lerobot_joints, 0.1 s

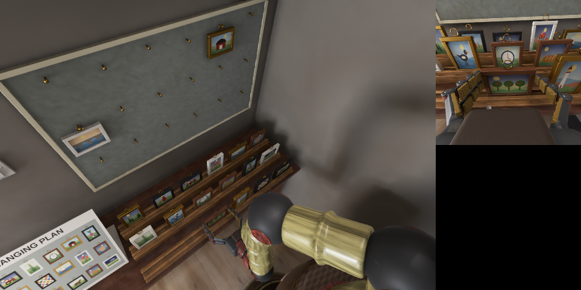R joints -16 27 82 84 16 -87 3, 539 65 76, 96 -2 -26, -2 -100 1, 119. Torso joints 243. Base. Camera 257 293 1037, 49 -39 -78, -62 -79 1
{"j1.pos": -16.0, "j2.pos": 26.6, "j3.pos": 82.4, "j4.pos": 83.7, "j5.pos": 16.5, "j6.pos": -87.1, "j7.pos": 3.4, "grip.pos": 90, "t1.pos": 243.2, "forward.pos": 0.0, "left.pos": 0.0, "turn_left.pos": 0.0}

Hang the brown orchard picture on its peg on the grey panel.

{"j1.pos": -16.1, "j2.pos": 21.9, "j3.pos": 81.6, "j4.pos": 88.1, "j5.pos": 16.6, "j6.pos": -86.2, "j7.pos": 3.2, "grip.pos": 82, "t1.pos": 243.4, "forward.pos": 0.2, "left.pos": -0.2, "turn_left.pos": 0.0}
